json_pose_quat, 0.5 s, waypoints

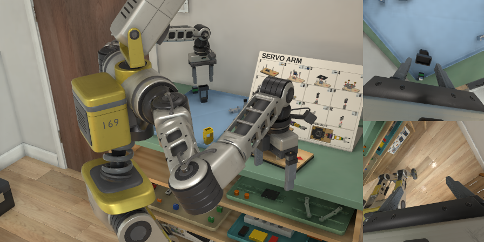R 220 -409 249, 0 0 -100, 0 -100 0, 110. L 510 479 109, 0 0 -100, -98 22 0, 60. Base. Camera -348 -1146 876, 37 81 -46, 89 -44 -6
{"right": {"position": [0.220, -0.409, 0.249], "rotation": [0.000, 1.000, 0.000, 0.000], "gripper": 0.110}, "left": {"position": [0.510, 0.479, 0.109], "rotation": [0.000, -0.624, 0.781, 0.001], "gripper": 0.060}, "base": [0.000, 0.000, 0.000]}

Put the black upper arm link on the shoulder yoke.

{"left": {"position": [0.510, 0.479, 0.069], "rotation": [-0.002, -0.622, 0.783, -0.001]}}
